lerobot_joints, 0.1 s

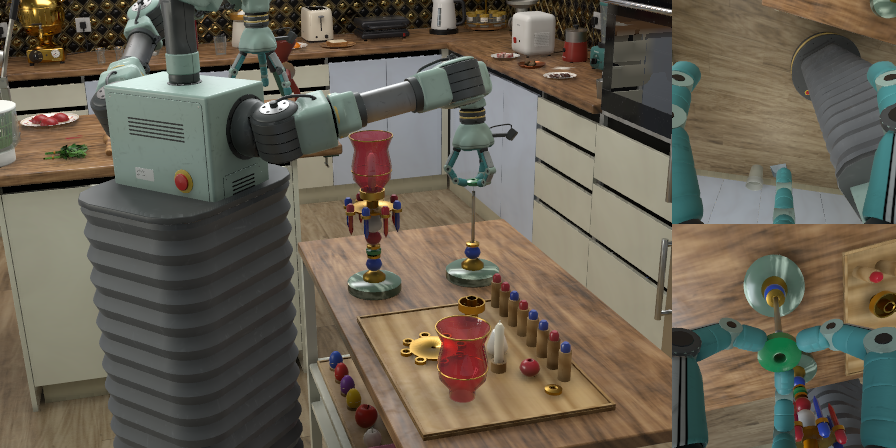R joints 106 44 -119 75 -106 96 -6, 565 -379 236, -4 -7 -100, -100 -5 5, 30, tips 0 -24 132, 19 9 132, -21 12 133. L joints 117 33 -86 104 -109 127 -61, 432 136 449, 0 0 -100, 0 -100 0, 142, tips 0 82 147, 71 -41 147, -71 -41 147. Torso joints 494. Base. Camera -1266 -1237 883, 77 53 -34, 55 -83 -4
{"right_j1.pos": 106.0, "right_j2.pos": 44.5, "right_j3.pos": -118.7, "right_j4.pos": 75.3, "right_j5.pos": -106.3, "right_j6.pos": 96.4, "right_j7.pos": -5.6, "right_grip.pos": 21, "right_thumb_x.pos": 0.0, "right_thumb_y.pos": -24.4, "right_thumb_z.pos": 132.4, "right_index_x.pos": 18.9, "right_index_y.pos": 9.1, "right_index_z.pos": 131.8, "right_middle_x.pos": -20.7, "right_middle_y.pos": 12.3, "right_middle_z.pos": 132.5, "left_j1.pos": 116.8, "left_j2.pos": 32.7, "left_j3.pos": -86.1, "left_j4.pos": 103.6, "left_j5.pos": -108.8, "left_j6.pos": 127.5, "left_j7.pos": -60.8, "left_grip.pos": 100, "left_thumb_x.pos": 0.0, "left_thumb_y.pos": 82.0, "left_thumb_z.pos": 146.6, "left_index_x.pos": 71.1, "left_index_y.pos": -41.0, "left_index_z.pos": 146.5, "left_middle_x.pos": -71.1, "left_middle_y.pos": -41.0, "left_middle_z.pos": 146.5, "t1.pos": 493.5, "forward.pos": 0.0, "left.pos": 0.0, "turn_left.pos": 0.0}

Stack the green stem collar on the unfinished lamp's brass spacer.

{"right_j1.pos": 104.3, "right_j2.pos": 44.2, "right_j3.pos": -119.0, "right_j4.pos": 75.7, "right_j5.pos": -107.4, "right_j6.pos": 94.9, "right_j7.pos": -4.0, "right_grip.pos": 11, "right_thumb_x.pos": 0.0, "right_thumb_y.pos": -20.5, "right_thumb_z.pos": 130.9, "right_index_x.pos": 19.5, "right_index_y.pos": 9.1, "right_index_z.pos": 132.1, "right_middle_x.pos": -18.0, "right_middle_y.pos": 8.1, "right_middle_z.pos": 130.4, "left_j1.pos": 116.9, "left_j2.pos": 32.7, "left_j3.pos": -86.1, "left_j4.pos": 103.6, "left_j5.pos": -108.8, "left_j6.pos": 127.5, "left_j7.pos": -60.8, "left_grip.pos": 100, "left_thumb_x.pos": 0.0, "left_thumb_y.pos": 82.0, "left_thumb_z.pos": 146.6, "left_index_x.pos": 71.1, "left_index_y.pos": -41.0, "left_index_z.pos": 146.5, "left_middle_x.pos": -71.1, "left_middle_y.pos": -41.0, "left_middle_z.pos": 146.5, "t1.pos": 493.5, "forward.pos": -0.2, "left.pos": 0.0, "turn_left.pos": 0.0}
